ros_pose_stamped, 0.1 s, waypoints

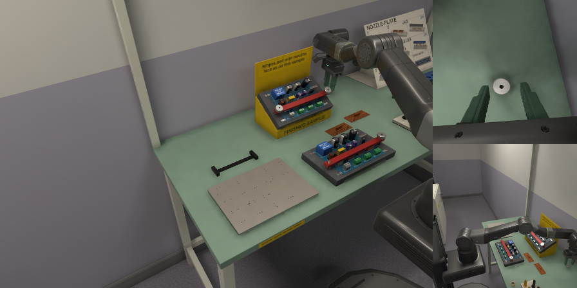R 774 -309 25, 0 0 -100, 96 -29 0, 44. Base. Camera -99 714 693, 72 -33 -61, -48 -88 -8
pose: {position: {x: 0.7743, y: -0.3087, z: 0.0252}, orientation: {x: 0.804, y: 0.595, z: -0.001, w: 0.000}}
gripper: {position: 0.0438}
base: {forward: 0.0000, left: 0.0000, turn_left: 0.000}

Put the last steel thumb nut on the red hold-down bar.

pose: {position: {x: 0.7702, y: -0.3070, z: 0.0177}, orientation: {x: 0.804, y: 0.594, z: -0.001, w: 0.000}}
base: {forward: 0.0000, left: 0.0001, turn_left: 0.000}
